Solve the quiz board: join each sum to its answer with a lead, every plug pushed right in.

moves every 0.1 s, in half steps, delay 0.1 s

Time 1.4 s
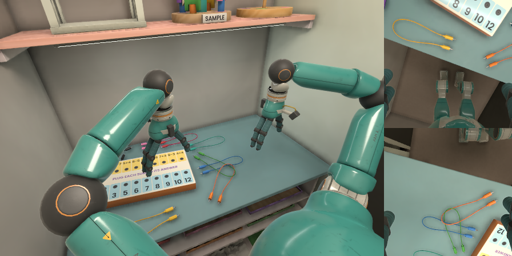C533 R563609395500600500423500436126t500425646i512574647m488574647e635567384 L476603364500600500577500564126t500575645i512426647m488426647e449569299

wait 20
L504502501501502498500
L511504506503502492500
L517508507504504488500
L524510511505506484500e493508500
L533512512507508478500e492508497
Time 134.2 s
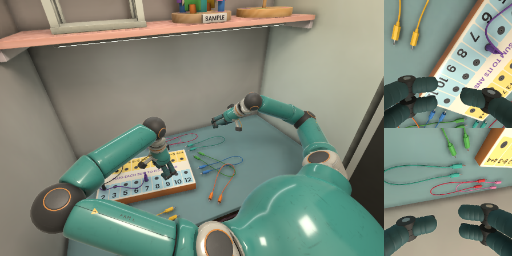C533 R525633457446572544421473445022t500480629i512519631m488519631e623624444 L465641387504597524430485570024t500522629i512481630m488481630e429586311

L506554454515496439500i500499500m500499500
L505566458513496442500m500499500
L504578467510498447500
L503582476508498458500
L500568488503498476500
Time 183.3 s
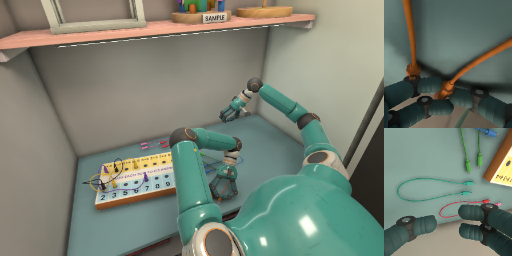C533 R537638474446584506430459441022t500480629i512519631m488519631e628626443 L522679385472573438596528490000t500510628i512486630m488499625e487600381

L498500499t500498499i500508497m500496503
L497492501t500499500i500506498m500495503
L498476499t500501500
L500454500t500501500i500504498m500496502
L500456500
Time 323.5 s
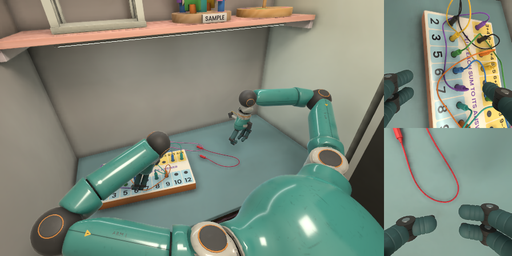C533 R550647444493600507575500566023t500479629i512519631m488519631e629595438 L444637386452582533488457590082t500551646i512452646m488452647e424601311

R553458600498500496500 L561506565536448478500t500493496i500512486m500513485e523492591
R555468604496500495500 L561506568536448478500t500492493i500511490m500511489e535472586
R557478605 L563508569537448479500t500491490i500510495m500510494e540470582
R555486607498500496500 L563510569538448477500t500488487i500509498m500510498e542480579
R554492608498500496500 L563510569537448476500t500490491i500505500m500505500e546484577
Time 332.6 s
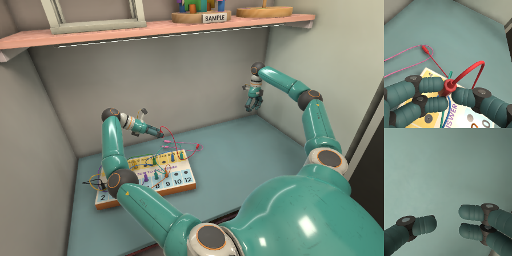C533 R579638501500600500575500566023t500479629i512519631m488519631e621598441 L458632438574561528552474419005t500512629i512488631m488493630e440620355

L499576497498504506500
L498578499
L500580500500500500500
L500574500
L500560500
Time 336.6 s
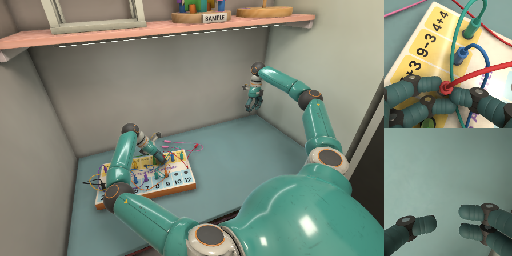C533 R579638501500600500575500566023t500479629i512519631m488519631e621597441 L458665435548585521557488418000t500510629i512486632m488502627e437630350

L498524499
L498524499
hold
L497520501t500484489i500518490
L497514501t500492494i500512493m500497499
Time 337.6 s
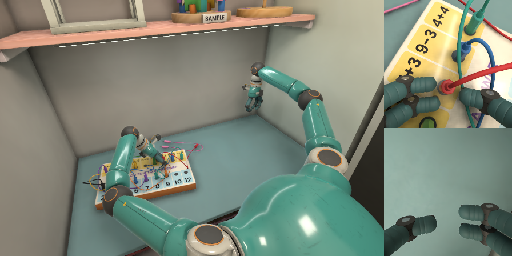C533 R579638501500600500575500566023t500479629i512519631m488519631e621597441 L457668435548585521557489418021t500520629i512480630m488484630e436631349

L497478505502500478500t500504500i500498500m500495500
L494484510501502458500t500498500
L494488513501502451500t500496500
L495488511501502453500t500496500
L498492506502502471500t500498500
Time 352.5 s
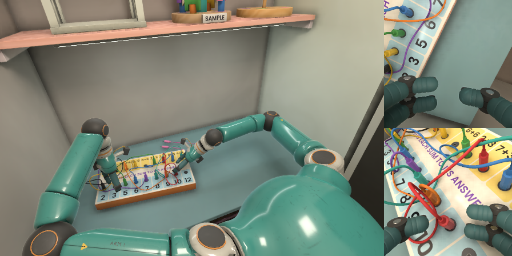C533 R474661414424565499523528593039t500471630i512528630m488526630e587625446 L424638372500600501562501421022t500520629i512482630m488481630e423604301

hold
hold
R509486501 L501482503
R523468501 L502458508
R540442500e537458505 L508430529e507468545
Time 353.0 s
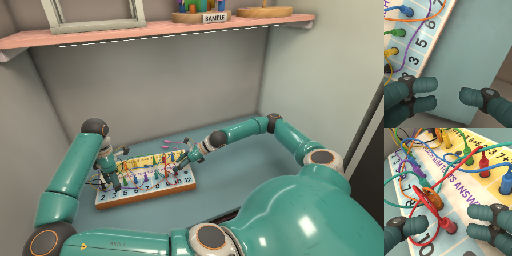C533 R475659414420561499521530593040t500471629i512528631m488527630e590626447 L424637372500600500562500421022t500520629i512482630m488481630e423604302

R552424500e550444503 L513416551e515450569
R558414502e557440501 L518422573e526438583
R557414501t500505501i500496500m500496501e556444498 L521440589e536432592
R543412499497500501500t500506501i500495500e544446495 L523458602499502502500e547434597
R530410498t500505500i500495500m500495500e529450492 L523472602e552448593
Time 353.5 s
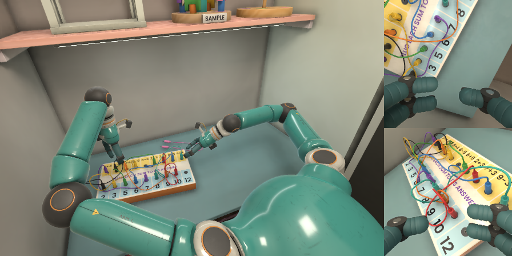C533 R489640414420561499521530593038t500472630i512527631m488527630e603613447 L427618388500600500562500421022t500520629i512482630m488481630e429591320

R515428498i500495500m500495500e512462493 L518484580e543472575
R504450500t500502500i500495500m500495500 L511494554e529490552
R500476500t500502500 L504500527
R498492499t500503500i500498500
Rt500501499i500498499m500498499
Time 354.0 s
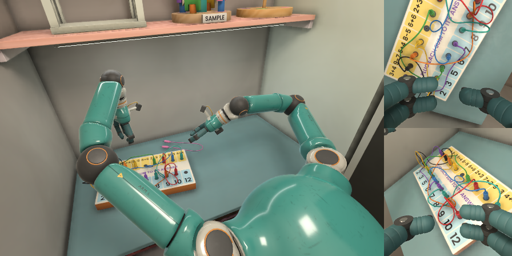C533 R493623414420561499521530593025t500477630i512520631m488520631e607604445 L431613406500600500561500421022t500520629i512482630m488481630e439583338

R500500500t500504497i500496498m500496498
Rt500501500i500501500m500501500 B500501500
Ri500501501m500501501 B501505503
Rm500502501 B503512509
L496502500 B505520516
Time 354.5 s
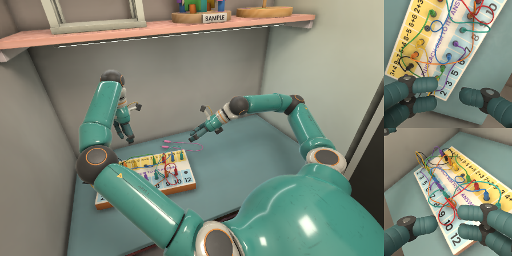C533 R492623414420560498521530593021t500480629i512518630m488518630e605604445 L431613406499600500561500421022t500520629i512482630m488481630e438583337

B506526520
B506529522
B506529521
B505526519
B504519514
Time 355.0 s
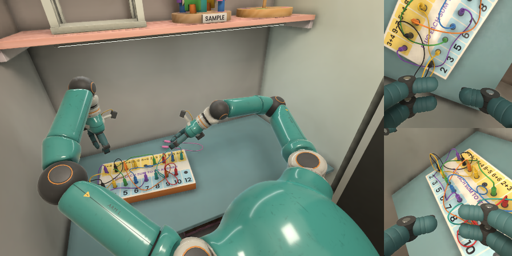C533 R472623403421560492514530594022t500480630i512519631m488519631e582604443 L411613391500600500567500426022t500520629i512482630m488481630e423584323

B503510508
hold
hold
hold
hold
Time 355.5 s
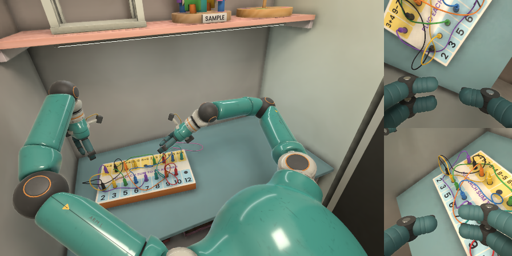C533 R464623399421561490512530595022t500480630i512519631m488519631e574604441 L403614384500600500569500428022t500520629i512482630m488481630e418584317

hold
hold
hold
R499500507510494500500
R498500516521486499500
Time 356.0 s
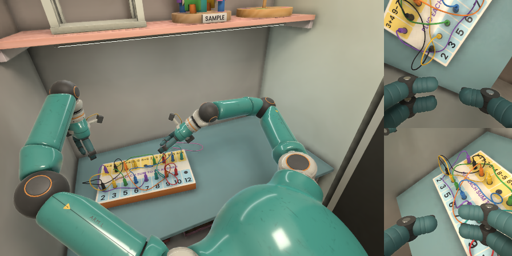C533 R464623399421560490511529595022t500480630i512519631m488519631e574604441 L404613385500600500569500428022t500520629i512482630m488481630e418584317

R495500532537474499500
R493502548550464499500
R491504557555460498500
R491504559557458496500
R491506562558458495500
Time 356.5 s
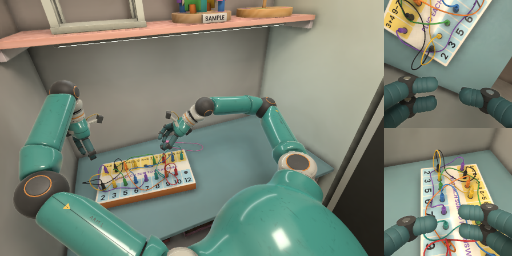C533 R462624410424564493482489598022t500480630i512519631m488519631e574604441 L404613385500600500569500428022t500520629i512482630m488481630e418584317

R490508564558456495500
R490510564555456495500e497502500
R491512567553456494500e497502500
R491512567553454494500e490500500
R489514565553454494500e489508501
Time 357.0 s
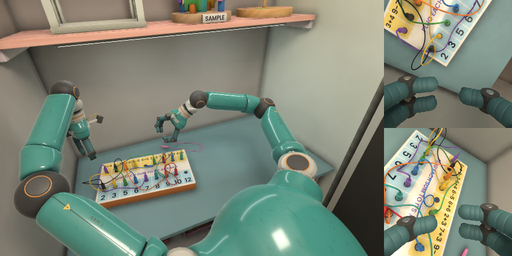C533 R459626428428570498446446564022t500480630i512519631m488519631e573604442 L404613384500600500569500428022t500520629i512482630m488481630e418584317

R491516567553454494500e486512502
R489520568553452491500e482512501
R489522568552452490500e480510499
R489526565552452490500e478506498
R489528565550452491500
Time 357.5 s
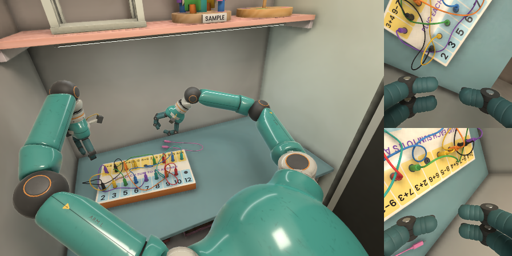C533 R456632447433574503426433504022t500480630i512519631m488519631e569607442 L404614385500600500569500428022t500520629i512482630m488481630e418583317

R489532565550450491500
R492538565550450489500
R490546564548450487500
R491554559547450486500
R492566558547448486500
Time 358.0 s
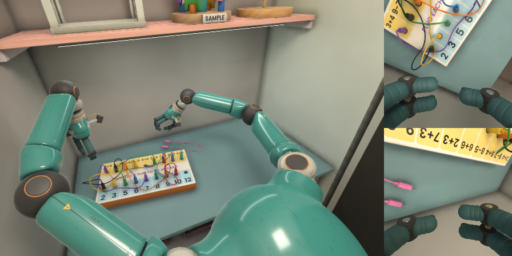C533 R453643465438578508433453442022t500480630i512519631m488519631e561611441 L404613384500600500569500428022t500520629i512482630m488481630e418584317

R493582551546450488500
R492598542540454488500e478538495
R494584526526470493500
R498556512511488496500
R502530501
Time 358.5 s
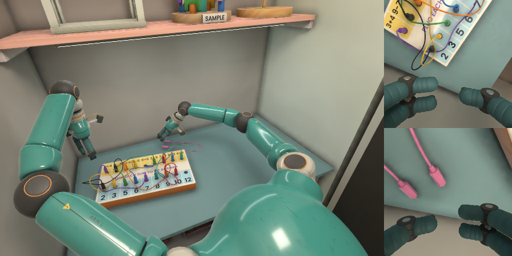C533 R451663476442581511458482411022t500480630i512519631m488519631e555621440 L404613385500600500569500428022t500520629i512482630m488481630e418583317

R500508500
hold
hold
R500512500502500501500
R500524500504502501500
R504534501508502499500
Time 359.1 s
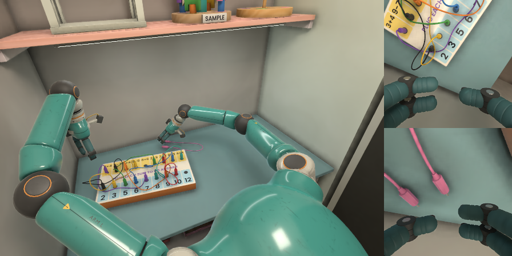C533 R451668476442581512459484410022t500480630i512519631m488519631e555623440 L404613384500600500569500428022t500520629i512482630m488481630e418583317

R504536501510500497500
R504536501507500498500
R500530500504502501500
R500524500
R500520500500500500500
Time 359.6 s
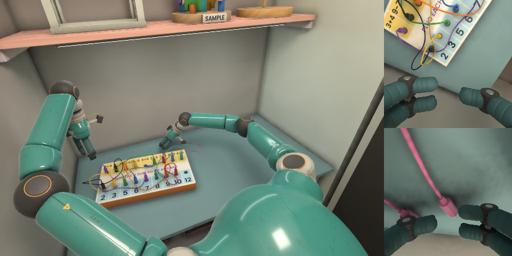C533 R452677476443580518458490410022t500480630i512519631m488519631e556627440 L404613385500600500569500428022t500520629i512482630m488481630e418583317

R500512500
hold
Rt500505500i500496500m500496500
Rt500506500i500495500m500495500
Ri500495500m500495500
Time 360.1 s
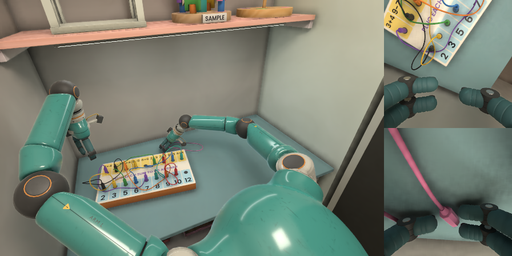C533 R452680476443580518458490410020t500481630i512518631m488518631e556628440 L404613384500600500569500428022t500520629i512482630m488481630e418583317

Rt500503500i500495500m500495500
Rt500503500i500495500m500495500
Rt500503500m500501500
Rt500501498i500499499m500498499
Rt500502497i500499498m500498498
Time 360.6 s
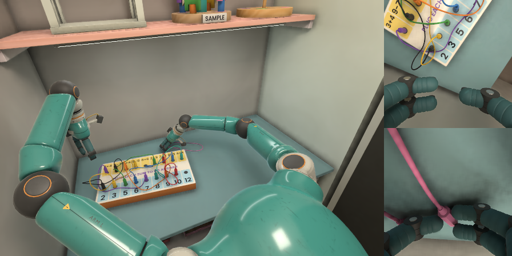C533 R452679476443580518458490410008t500486630i512512631m488512631e556628440 L404613384500600500569500428022t500520629i512482630m488481630e418583317

Rt500504497i500496498m500495498
hold
Rt500505498i500495499
R500500500i500494497m500498500
R500498500t500505497i500493497m500497499
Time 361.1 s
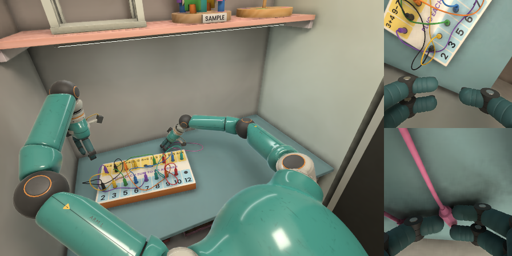C533 R452680476443580518458490410006t500487629i512512630m488508629e556628440 L404613384500600500569500428022t500520629i512482630m488481630e418583317

R500492500t500506497i500492497
R500482500i500493497
R498462499t500503498i500494498m500501501
R498448499t500502499i500495498e498468503
R500464500m500502502
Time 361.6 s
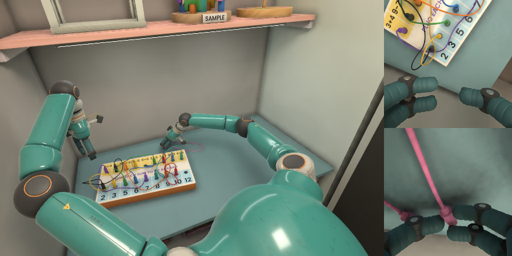C533 R452675476443580518458490410004t500488629i512513631m488506628e556626441 L404613385500600500569500428022t500520629i512482630m488481630e418583317

R500488500t500502499m500502501
Rt500501499i500496498
hold
R500496500
R501480498
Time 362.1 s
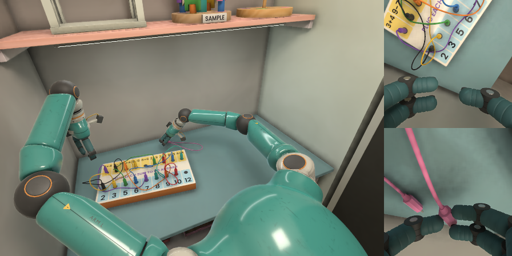C533 R452671476443580518458490410006t500487630i512512631m488508629e556623441 L404613385500600500569500428022t500520629i512482630m488481630e418584317

R504456495504498498500
R511426483517492488500
R522404469530486478500
R533406452539480470500t500502499
R540418443544476461500e507424491
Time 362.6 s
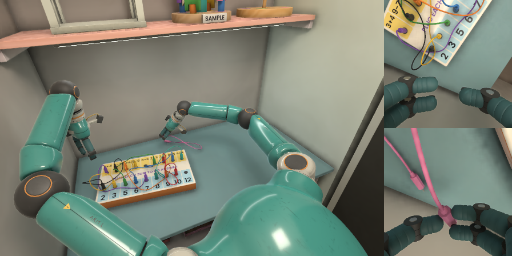C533 R455656473448582525463505407006t500487630i512512631m488508629e558614441 L404613385500600500569500428022t500520629i512482630m488481630e418584317

R543436437544476458500t500503499
R545448434540476456500i500496498
R548462430539476451500t500504498m500499500
R548468430535476449500i500495498
R548474430532478446500t500505497i500494497m500498499
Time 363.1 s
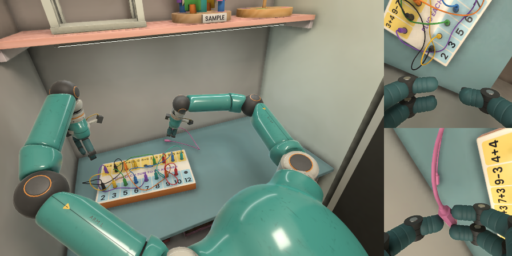C533 R468639456472582550496551414006t500487630i512512631m488508629e559597438 L404613385500600500569500428022t500520629i512482630m488481630e418583317

R548480430528480446500t500504498e466454473
R546484429525480443500m500499500e462444465
R546486429523480439500i500495497e459430452
R545490431519482438500t500503498m500501500e454436448
R544496435516484438500t500503499m500501501e451446446
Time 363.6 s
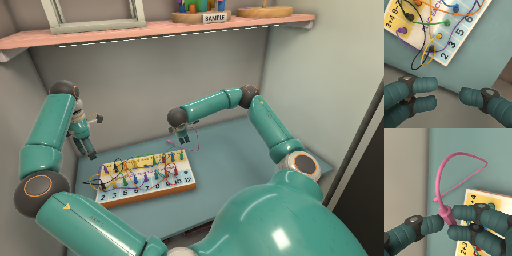C533 R482633438500572569542563435005t500487630i512512631m488507629e550583429 L404613385500600500569500428022t500520629i512482630m488481630e418584317

R541500438513486439500t500502499i500495498e448454441
R538502443510488439500e447458435
R525506459507494452500i500496498e456474450
R513506477504498470500m500501500e471484466
R507504491500498484500i500497498e487492482
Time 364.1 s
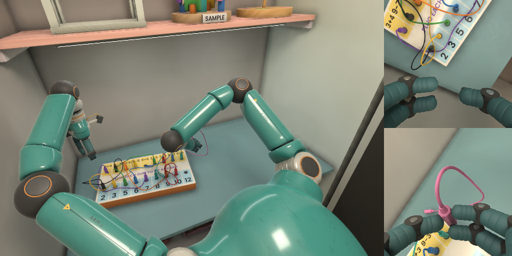C533 R493632423526555580578537449005t500487630i512512631m488507630e537571414 L404613384500600500569500428022t500520629i512482630m488481630e418584317

Rt500501499
Rm500501501
Rt500502499
Ri500496498
hold
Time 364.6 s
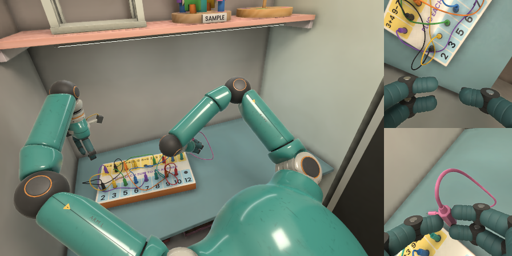C533 R494633422529553580581532450006t500487630i512512631m488508630e535570412 L404613385500600500569500428022t500520629i512482630m488481630e418584317

Rm500500499
hold
hold
hold
hold
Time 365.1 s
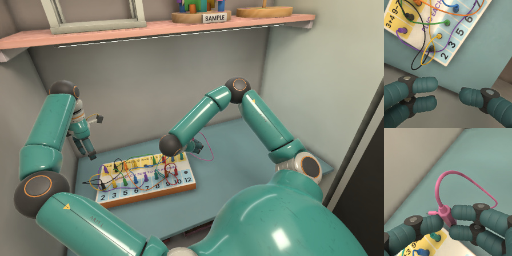C533 R494633422529553580581532450006t500487630i512511631m488508629e535570412 L404613385500600500569500428022t500520629i512482630m488481630e418584317

hold
R534502512
R567502522
R580500528
R580500528e569490529
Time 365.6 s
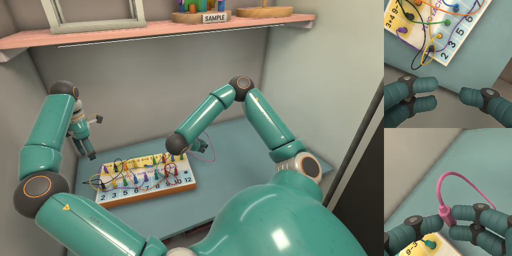C533 R501633425529553580581532450006t500487630i512511631m488508629e541569415 L404614384500600500569500428022t500520629i512482630m488481630e418584317

R578500527e571490526
R574500523e568496523
R544502515e543500514
hold
hold
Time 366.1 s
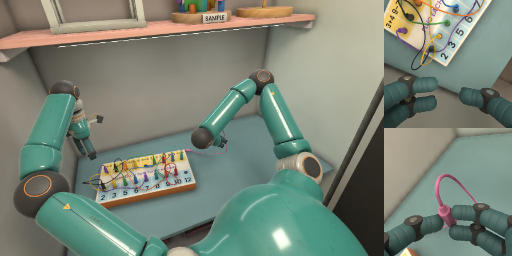C533 R520633431528553580581532450006t500487630i512511631m488508629e559567422 L404613385500600500569500428022t500520629i512482630m488481630e418584317

R498498499
hold
hold
hold
hold
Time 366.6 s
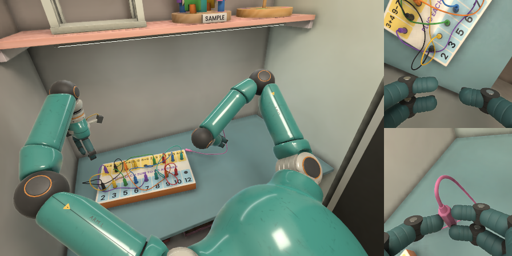C533 R520633431529553580581532450006t500487630i512511631m488508629e559567422 L404613385500600500569500428022t500520629i512482630m488481630e418584317

hold
hold
hold
R533488493
R566476488
R578472488
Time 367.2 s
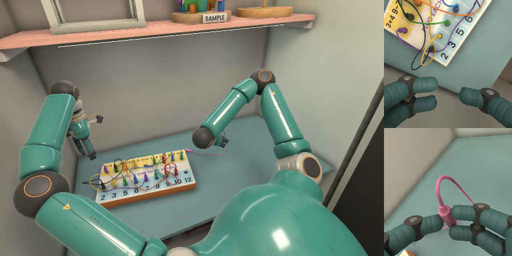C533 R523632431529553580581532450006t500487630i512511631m488508629e562567422 L403614385500600500569500428022t500520629i512482630m488481630e418584317

R573476489
R543486494
R515494497
hold
hold
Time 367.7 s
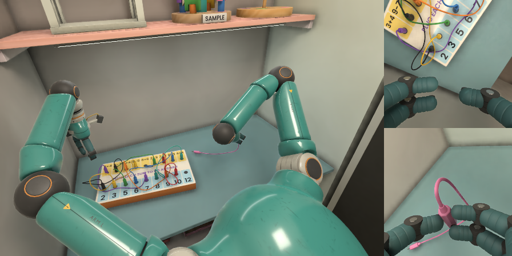C533 R538627429528553580581532450006t500487630i512511631m488508629e576565423 L404613385500600500569500428022t500520629i512482630m488481630e418584317

hold
hold
hold
hold
R465510495
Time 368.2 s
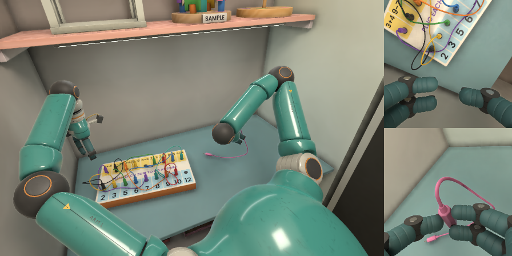C533 R537627429529553580580532450006t500487630i512511631m488508629e576565423 L404613385500600500569500428022t500520629i512482630m488481630e418584317

R429522490e416494487
R413526487
R415526488
R419526489
R419526489
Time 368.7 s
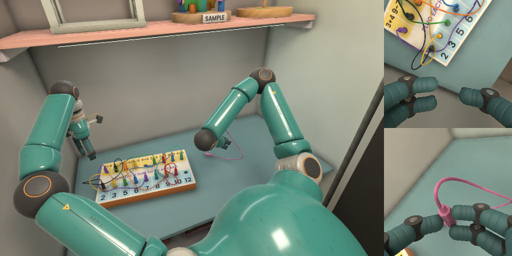C533 R521632426529553580580531450006t500487630i512511631m488508629e556566420 L404614384500600500569500428022t500520629i512482630m488481630e418584317

R419524487
R419526487e427520473
R419526489e430522470
R426522490
R454514494
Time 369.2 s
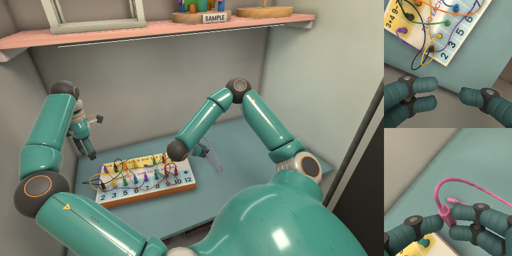C533 R498639423529553580580531450006t500487630i512511631m488508629e535572414 L404613384500600500569500428022t500520629i512482630m488481630e418584317

Rm500500501
hold
hold
R500500500502500501500
hold
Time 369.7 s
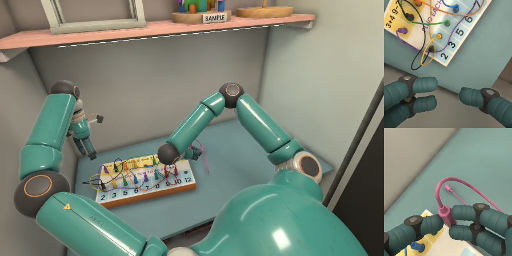C533 R492641422529553580581532450006t500487630i512511631m488508630e531574412 L404613385500600500569500428022t500520629i512482630m488481630e418583317

hold
hold
R498500499
R484500488496506499500
R470500476490512497500e471502472
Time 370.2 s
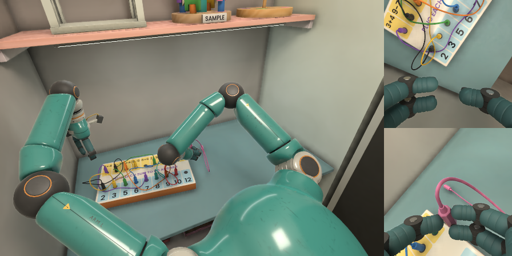C533 R492641422529553580580532450006t500486630i512511631m488508630e530574412 L404613385500600500569500428022t500520629i512482630m488481630e418584317

R469504478488518496500e467498464
R475512483485522496500e469510475
R483534492487520497500
R491558498490514497500
R496572499494508498500
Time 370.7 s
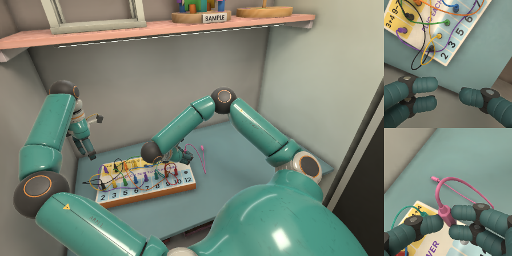C533 R486645417543560568572523434006t500486630i512511631m488508630e522578406 L404613384500600500569500428022t500520629i512482630m488481630e418584317

R498574499
R500562500e483532502
R502544501
R500522500
R500508500
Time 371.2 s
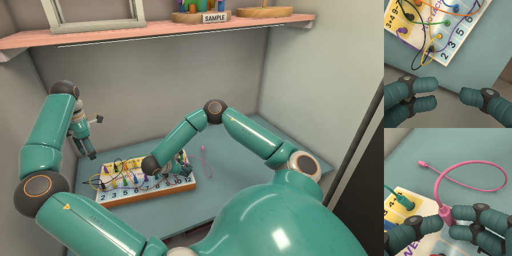C533 R485662416546561565569521431006t500486630i512511631m488508630e517588407 L404613385500600500569500428022t500520629i512482630m488481630e418583317

hold
hold
R500504500
R500506500
R500508500
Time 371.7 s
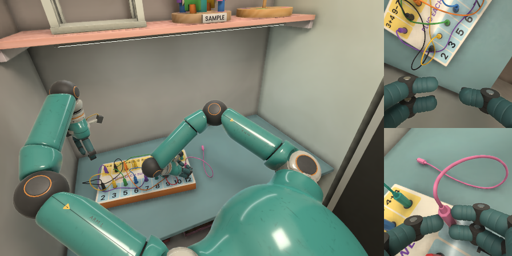C533 R485664416546561565569521431006t500486630i512511631m488508630e516589407 L404613385500600500569500428022t500520629i512482630m488481630e418583317

R500508500t500504498m500499500
R500508500498500503500t500508495i500493497m500496498
R500506500492500507500t500512492i500490495m500493496
R498506499484500510500
R498506499477500513500t500510494i500490495m500498499
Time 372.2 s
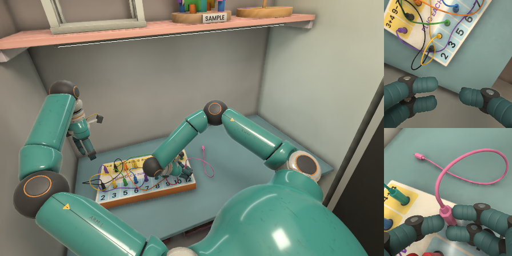C533 R485666416544565562569520430003t500488630i512512631m488503627e517589409 L404613384500600500569500428022t500520629i512482630m488481630e418583317

R500506500476500514500t500511493i500488494m500498500
R500506500475500516500t500513492i500486493m500498499
R499506502472500516500t500514490i500484491m500496498
R499504502473500514500t500516489i500483491m500496498e539494531
R500504500485500509500t500517487i500481489m500495497
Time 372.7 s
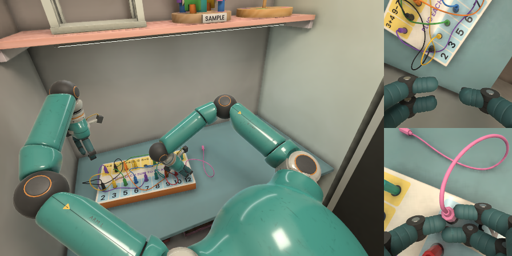C533 R484667416533584544566512426001t500489630i512513632m488500626e527588418 L404613385500600500569500428022t500520629i512482630m488481630e418583317

Rt500517488
Ri500480489
R500502500m500496498
hold
R500504500498500499500
